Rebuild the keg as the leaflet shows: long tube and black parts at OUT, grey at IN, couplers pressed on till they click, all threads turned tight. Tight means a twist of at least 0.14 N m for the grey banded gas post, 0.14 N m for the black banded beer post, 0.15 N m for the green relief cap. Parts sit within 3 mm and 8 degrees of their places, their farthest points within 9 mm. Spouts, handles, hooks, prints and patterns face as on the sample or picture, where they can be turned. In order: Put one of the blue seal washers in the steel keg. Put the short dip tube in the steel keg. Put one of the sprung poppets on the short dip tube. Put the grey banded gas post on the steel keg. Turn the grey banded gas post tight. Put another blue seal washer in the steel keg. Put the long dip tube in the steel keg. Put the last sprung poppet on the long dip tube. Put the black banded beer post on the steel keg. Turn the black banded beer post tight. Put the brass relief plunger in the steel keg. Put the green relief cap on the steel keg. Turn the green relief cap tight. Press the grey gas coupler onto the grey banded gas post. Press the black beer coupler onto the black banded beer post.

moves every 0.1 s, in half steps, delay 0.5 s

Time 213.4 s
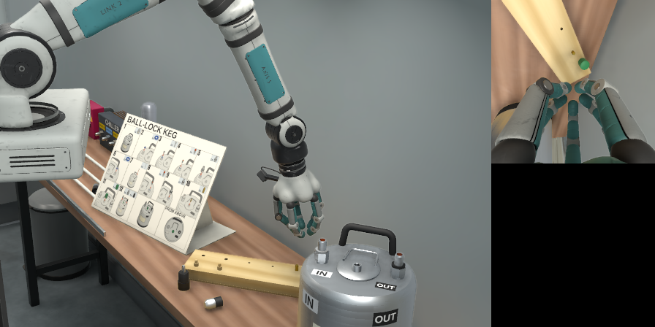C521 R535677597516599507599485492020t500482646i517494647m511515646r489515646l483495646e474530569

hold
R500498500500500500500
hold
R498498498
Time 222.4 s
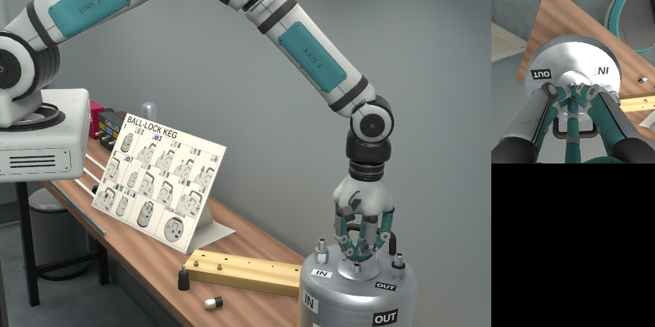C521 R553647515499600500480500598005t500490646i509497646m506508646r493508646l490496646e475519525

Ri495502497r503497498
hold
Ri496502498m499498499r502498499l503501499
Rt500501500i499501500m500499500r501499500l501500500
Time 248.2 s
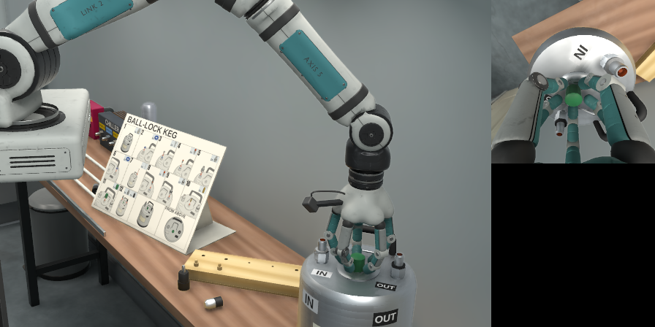C521 R553650515500600500550500587037t500473646i526492647m515521647r485521647l475492647e476521525

R498498500500398500500l501500500
R498498500500428500500t500504500i497501500m498497500r502497500l504501500
R498498500500470500500i496501500m498496500r503496500l505502500
R498498500500492500500t500505500i496501500m498496500l505502500
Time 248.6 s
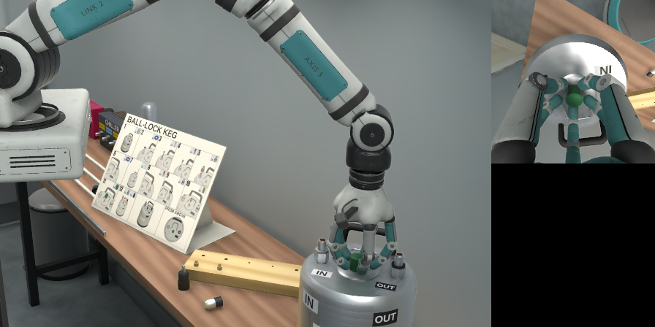C521 R553650515500600500473500596036t500474646i524492646m515521646r485521646l475492647e476521525

R498498500500500500500t500505500i496501500m497496500r503496500l505502500
R498498500500532500500t500504500i496502500m497496500r502496500
R498498500500574500500t500503498i495502497m496495497r503495497l506502497
R498498498500598500500t500509494i486505491m490487491r509487491l515505491
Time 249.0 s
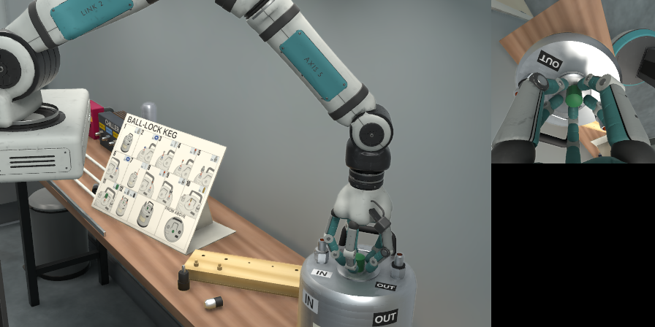C521 R553650515500600500428500569032t500476646i523493646m514519646r486519647l478493647e476521525

R498498498500604500500t500515490i478507485m485481484r514481485l523507484
R498496500498604500500t500516490i477508484m484480483r515480484l524507483
R498496500498604500500t500516490i476508484m483480483r515479483l525507483
R498496500500604498500m483480483l525507483
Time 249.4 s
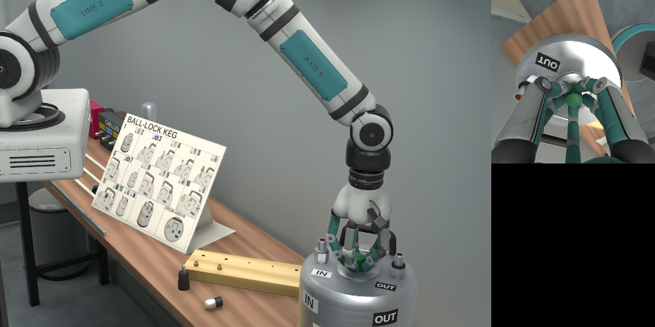C521 R553650515500600500457500591023t500481646i519494646m512516647r489516646l482494646e476521525

R498496500500604498500
R500494500500602500500
R500496500500602500500
R500496500500604500500
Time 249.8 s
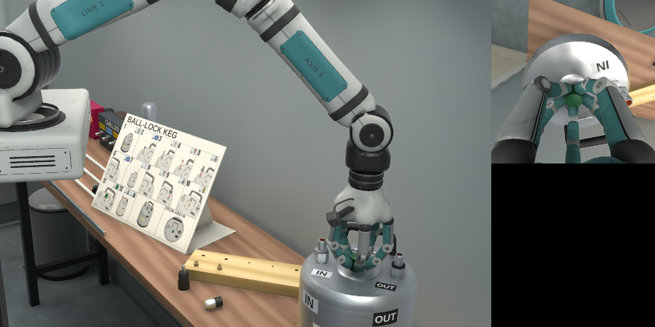C521 R553651515500600500526500597021t500482645i517494645m512515645r489514645l483495645e476521525

R500494500500604500500
R500496498500604500500
R500496498500604500500
R500494500500604498500t500517490r516481484
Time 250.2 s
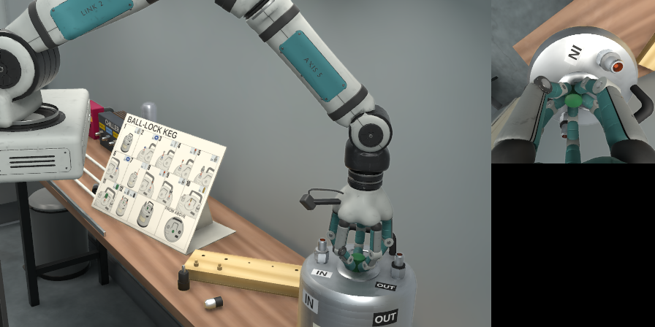C521 R553651515500600500587500549021t500482645i517494645m512514645r489514645l483495645e476521525

R500496500500604498500
R500496498500604500500
R500494498500602500500
R500496498500602500500
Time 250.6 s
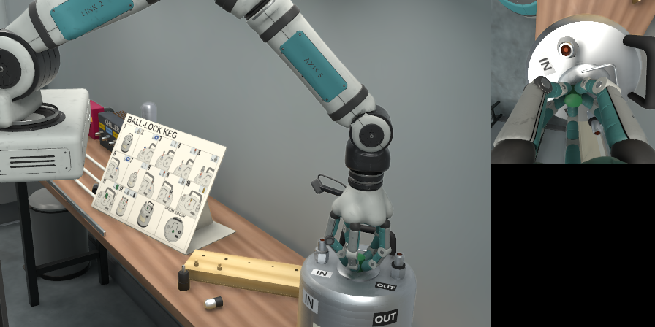C521 R553651515499600500593501462020t500482645i517494645m512514645r489514645l483495645e477521525

R500496498500604498500m482481483l526506482
R500494498498604498500
R500496498498604500500
R500496498500604500500
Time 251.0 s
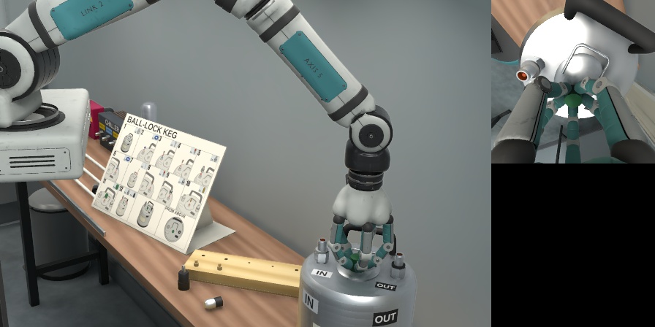C521 R553651515499600500547500412020t500482645i517494645m512514645r489514645l483495645e477521525

R500494498500604498500
R500496498500604498500
R500496498500604500500
R500494498500604500500
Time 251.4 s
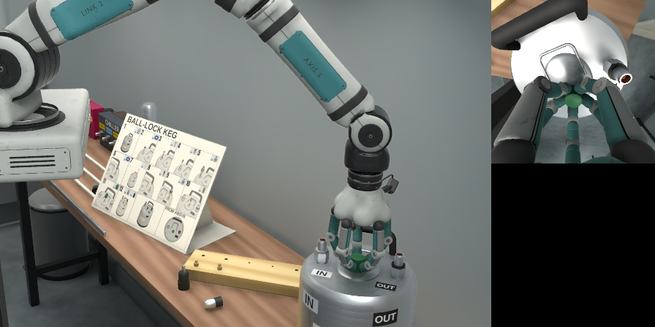C521 R553651515499600500470500405020t500482645i517494645m512514645r489514645l483494645e477521525

R500494498500582500500t500509495i486505492m490489492r510489492l515504491
R498494498500540500500t500501499i498500499m499499499r501499499l502500499
Rt500499500i501500500m500501500r499500500l499500500
R498496498
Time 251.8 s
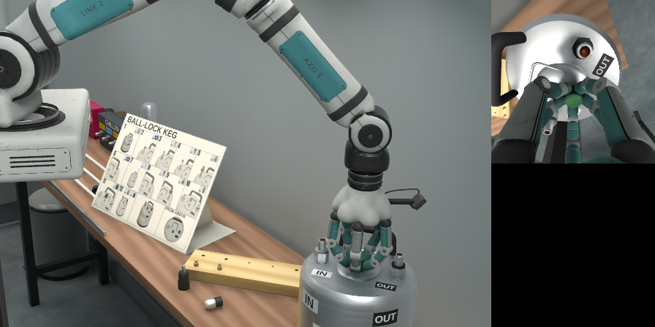C521 R553651515500600500410500455021t500482645i517494645m512515645r489514645l483494645e477521525

Rt500499499m500500499r500500499l500500499
Rt500499499i501500499m500500499
Rt500496500i504499499m502503499r499503499l497498499
Ri504499500m502503500r498503499
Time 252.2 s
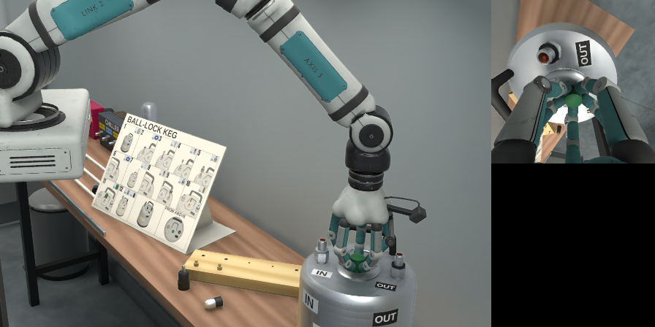C521 R553650515500600500400500492025t500480645i519493645m513516646r487516646l481494646e476521525

Rt500498501i503499501
R498498500500480500500t500497501i503499501m502503501r498503501l495498501
R498498500500438500500t500496501i504499501m502503501r498503501
R498498500500408500500i504499501m502503501r498503501l496499501
R498498500500398500500t500497501i503499501
R498498500500396500500r499502501
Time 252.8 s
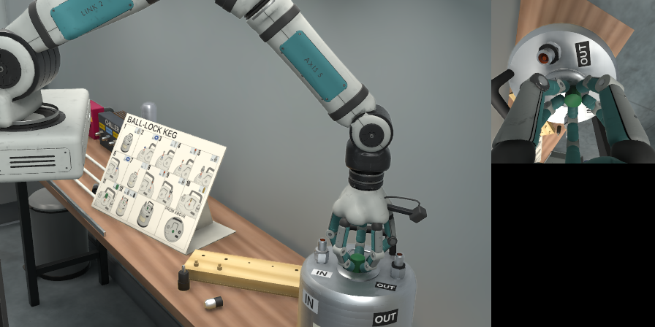C521 R553650515500600500400500491031t500476645i522493645m514519645r486519645l478493645e476521525

R498498500500396500500
R498498500500398500500m500501500
R496498500502398500500
R496498500502396500500
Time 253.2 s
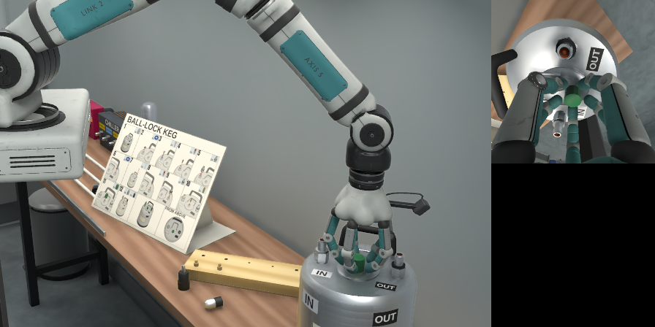C521 R553650515500600500417500444039t500473646i526492646m516522646r484522646l474491646e476521525

R498498498500396500500
R498498498500398500500t500502500i499500500r501499500
R498498500500398500500t500502499i498501499m499499499r502498499l502501499
R498498500500398500500t500501500i500500501m500500501r501500500l500500501
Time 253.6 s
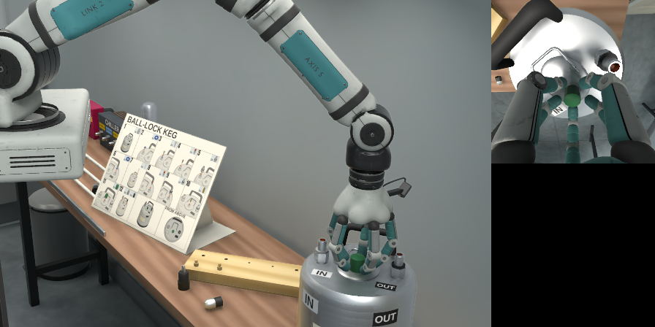C521 R553650515499600500492500400041t500471647i527491646m517523646r483523647l473491646e476521525

R498498500502396500500t500501500i499500500m499499500r501499500l501500500
R498498500502396500500t500509497i489504495m493490495r507490495l511504495
R498498500500398500500t500501500i499501500m499499500r500499500l501501500
R498498500500398500500t500498501i502500501l498500501
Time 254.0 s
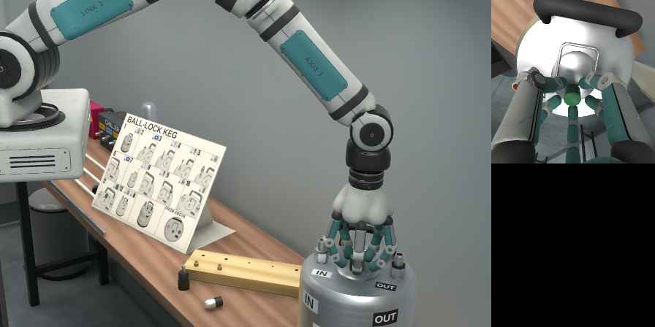C521 R553650515499600500558500418040t500472647i526491646m517523646r483523647l473491646e476521525

R498498500500396500500t500496502m503503503l496498503
R498498498500396500500i502499501r499502501l498499501
R498498500500398500500
R498498500500398500500
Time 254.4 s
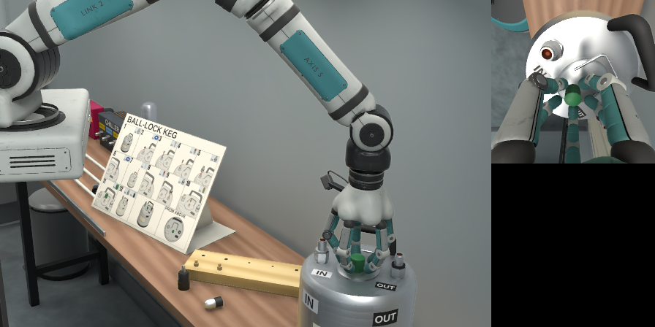C521 R553650515500600500600500494027t500478645i521494644m513518644r488517644l480494644e476521525

R498498500500396500500
R498498500500396500500
R498498500502398500500
R498498500502398500500
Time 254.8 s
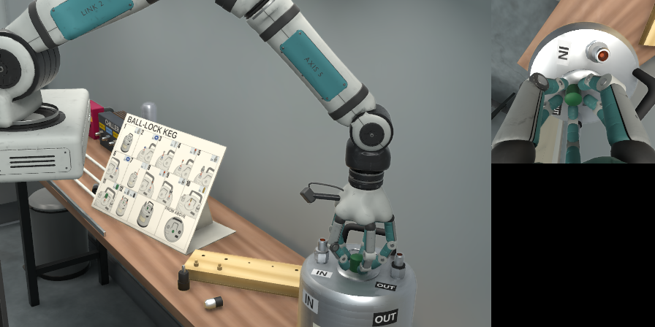C521 R553650515500600500580501560036t500474647i525492646m516521647r485521646l475492647e476521525

R498498498500398498500
R498498498500396498500
R498496500500396500500
R498498500500398500500
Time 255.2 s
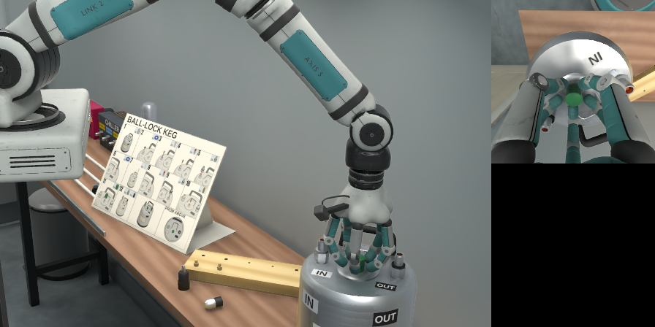C521 R553650515500600500514500599036t500474647i525492647m516521647r485521646l475492646e476521525

R498498500500404500500t500502500i498500500m498498500r500499500l501500500
R498498500500440500500t500506500i495501500m496496500r502496500l504501500
R498498500500478500500m496495500
Rt500506499i495502500m496495499r503496500l505502500
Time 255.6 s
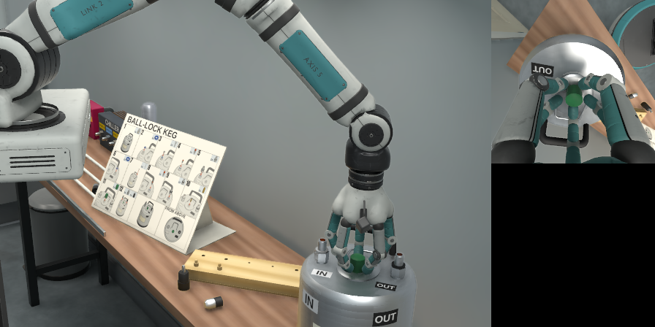C521 R553650515500600500439500579036t500474647i525492647m516521647r485521646l475492646e476521525

Rt500503500i495502500r503496500l505502500
Rt500502499i497501499m497496498r502498499l503501499
R498498500500508498500t500508496i490503494m492489493r506492494l510503494
R498498500500540498500t500513493i484505490m488484489r510486490l515505490
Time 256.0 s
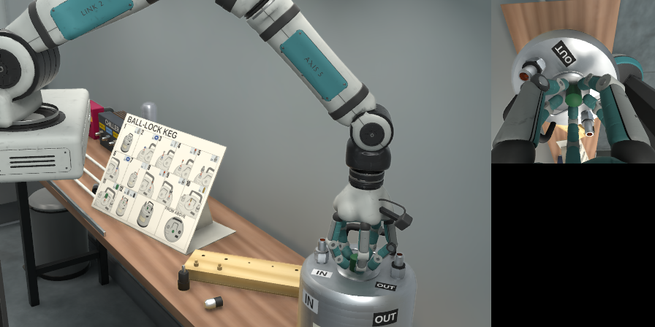C521 R553650515500600500406500534030t500478647i522492647m513518647r486519646l477492647e476521525

R498498500500576500500t500511494i487505492m489486490r509488492l513504492
R498498500500592500500t500512493i486505491m488485489r510487491l514504492
R498498500500594500500t500514492i483506489m486483487r511485489l517505490
R498498500500596500500t500516490i480507486m484480484r513482486l520506487
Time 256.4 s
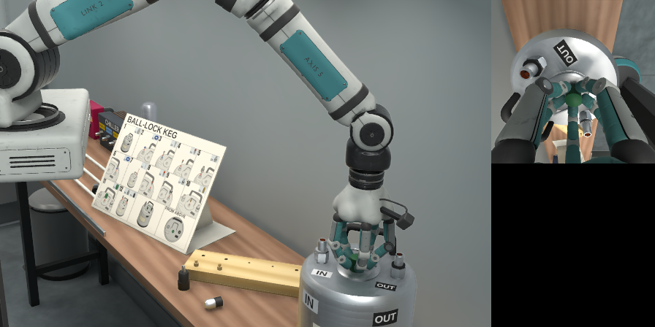C521 R553650515500600500407500536023t500481646i518494646m512516647r488516646l482494646e476520525

R500498500500596500500t500518489i478508485m483478482r515481485l522506485
R500498500500594500500r515480485
R500498500500594500500t500518489i477508484m482477481r515480484l523506485
R500498500500594500500
